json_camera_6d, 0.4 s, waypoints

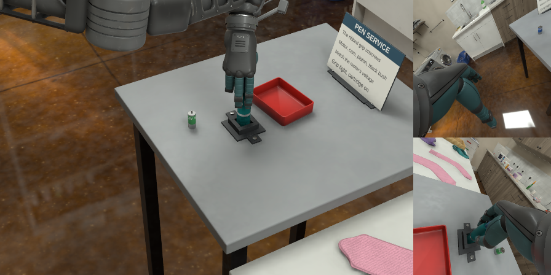R 77 -83 1366, 0 78 63, -11 62 -77, 21, tips 16 29 124, 24 65 125, 6 64 125, -10 40 61. L -325 -335 1571, 1 75 66, -71 47 -53, 96, tips 15 12 123, 21 -106 124, 4 -106 125, -13 -107 122. Camera 916, -1 -75 -66
{"right": {"position": [0.077, -0.083, 1.366], "rotation": [0.993, 0.073, -0.088, -0.114, 0.625, -0.772], "gripper": 0.021, "thumb": [0.016, 0.029, 0.124], "index": [0.024, 0.065, 0.125], "middle": [0.006, 0.064, 0.125], "ring": [-0.010, 0.040, 0.061]}, "left": {"position": [-0.325, -0.335, 1.571], "rotation": [0.703, 0.464, -0.539, -0.711, 0.466, -0.526], "gripper": 0.096, "thumb": [0.015, 0.012, 0.123], "index": [0.021, -0.106, 0.124], "middle": [0.004, -0.106, 0.125], "ring": [-0.013, -0.107, 0.122]}}

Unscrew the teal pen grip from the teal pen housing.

{"right": {"position": [0.076, -0.082, 1.365], "rotation": [0.701, -0.470, 0.537, 0.712, 0.427, -0.556], "gripper": 0.007, "thumb": [0.016, 0.039, 0.121], "index": [0.023, 0.059, 0.123], "middle": [0.006, 0.060, 0.123], "ring": [-0.010, 0.041, 0.057]}, "left": {"position": [-0.325, -0.335, 1.571], "rotation": [0.700, 0.466, -0.541, -0.714, 0.465, -0.524], "gripper": 0.096, "thumb": [0.015, 0.012, 0.123], "index": [0.021, -0.106, 0.124], "middle": [0.004, -0.106, 0.125], "ring": [-0.013, -0.107, 0.122]}}
